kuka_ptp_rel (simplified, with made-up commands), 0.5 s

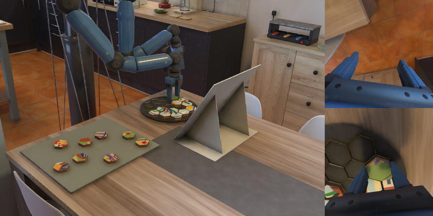R joints -51 29 67 0 -96 59, 413 194 776, 0 0 -100, 15 99 0, 53. L joints 52 -9 132 0 -110 0, 276 466 864, 14 17 -97, -79 62 0, 94. Torso joints 640. Base. Camera 1376 -1329 1568, -51 75 -43, 82 57 3

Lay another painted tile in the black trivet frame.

R: PTP_REL {A1 0.00, A2 0.11, A3 -0.80, A4 0.01, A5 0.55, A6 0.01}
R: GRIP(66.3)
